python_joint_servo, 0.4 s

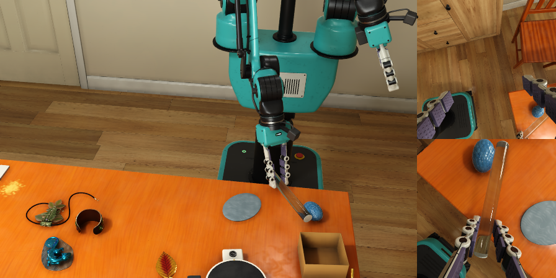R joints -14 50 145 6 70 -18, 654 3 784, 30 18 -94, 51 -86 0, 24. L joints -4 20 106 -25 91 93, 569 252 1076, 0 42 -91, 100 0 0, 116. Torso joints 120. Camera 1697 -52 1659, -80 -11 -59, -14 99 0
right.servo_j([-0.242, 0.880, 2.528, 0.110, 1.228, -0.314])
right.gripper.move(0.024)
left.servo_j([-0.064, 0.351, 1.847, -0.436, 1.597, 1.630])
left.gripper.move(0.116)
torso.move(0.120)

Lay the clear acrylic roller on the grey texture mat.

right.servo_j([-0.189, 0.846, 2.473, 0.129, 1.233, -0.371])
right.gripper.move(0.000)
